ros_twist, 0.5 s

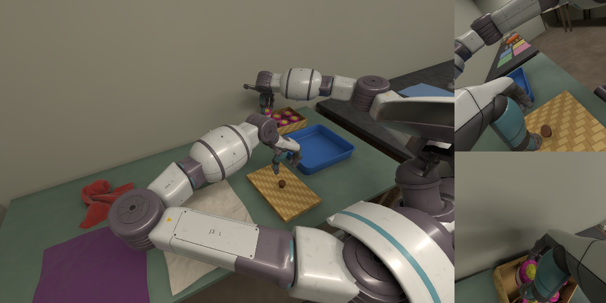R 992 -157 115, 0 0 -100, 60 -80 0, 51, tips 21 21 153, 30 92 155, 5 93 154. L 531 49 143, 0 0 -100, -4 100 0, 62, tips 21 -17 153, 30 -99 155, 6 -99 155. Base. Camera 47 497 773, 70 -29 -65, -42 -90 -5

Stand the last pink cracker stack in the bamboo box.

right_twist: {linear: {x: 0.002, y: 0.004, z: -0.034}, angular: {x: 0.00, y: 0.00, z: 0.00}}
right_gripper: {position: 0.037}
right_thumb: {thumb_x: 0.000, thumb_y: 0.000, thumb_z: 0.000}
right_index: {index_x: 0.000, index_y: 0.000, index_z: 0.000}
right_middle: {middle_x: 0.000, middle_y: 0.000, middle_z: 0.000}
left_twist: {linear: {x: 0.000, y: 0.000, z: 0.000}, angular: {x: 0.00, y: 0.00, z: 0.00}}
left_gripper: {position: 0.062}
left_thumb: {thumb_x: 0.000, thumb_y: 0.000, thumb_z: 0.000}
left_index: {index_x: 0.000, index_y: 0.000, index_z: 0.000}
left_middle: {middle_x: 0.000, middle_y: 0.000, middle_z: 0.000}
cmd_vel: {linear: {x: 0.000, y: 0.000}, angular: {z: 0.000}}
